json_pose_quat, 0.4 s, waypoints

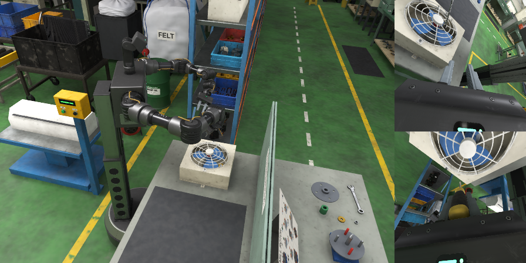R 517 -171 305, -8 60 -80, -81 -51 -30, 29. L 493 101 280, -39 -75 -54, -89 15 43, 30. Base. Camera 227 -1582 1363, 12 79 -60, 99 -12 4
{"right": {"position": [0.517, -0.171, 0.305], "rotation": [0.264, -0.849, 0.421, 0.177], "gripper": 0.029}, "left": {"position": [0.493, 0.101, 0.280], "rotation": [0.462, 0.639, -0.601, 0.131], "gripper": 0.030}, "base": [0.000, 0.000, 0.000]}

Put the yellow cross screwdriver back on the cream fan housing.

{"right": {"position": [0.527, -0.133, 0.300], "rotation": [0.212, -0.582, 0.709, 0.338], "gripper": 0.000}}
